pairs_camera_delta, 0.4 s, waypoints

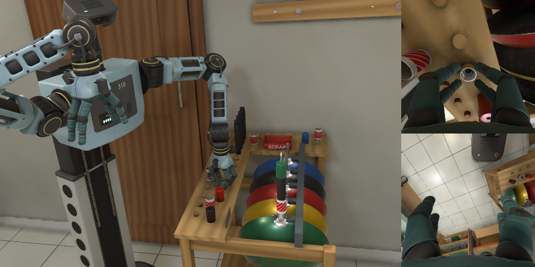R -242 -15 959, 8 91 41, 58 -37 72, 112, tips 19 -66 131, 19 66 131, -19 66 131, -19 -66 131. L 88 195 1582, 8 91 41, 78 20 -60, 22, tips 19 19 131, 19 -20 131, -19 -20 131, -19 20 131. Base. Camera 847, -8 -91 -40

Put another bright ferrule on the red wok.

R: position x=+0 y=+0 z=+0 thumb thumb_x=+0 thumb_y=+0 thumb_z=+0 index index_x=+0 index_y=+0 index_z=+0 middle middle_x=+0 middle_y=+0 middle_z=+0 ring ring_x=+0 ring_y=+0 ring_z=+0 | L: position x=+0 y=+3 z=+2 rotation rx=-0.1 ry=+0.1 rz=-0.1 grip=-15 thumb thumb_x=+0 thumb_y=-8 thumb_z=+0 index index_x=+0 index_y=+8 index_z=+0 middle middle_x=+0 middle_y=+8 middle_z=+0 ring ring_x=+0 ring_y=-8 ring_z=+0 | base forward=+0 left=+0 turn_left=+0.0
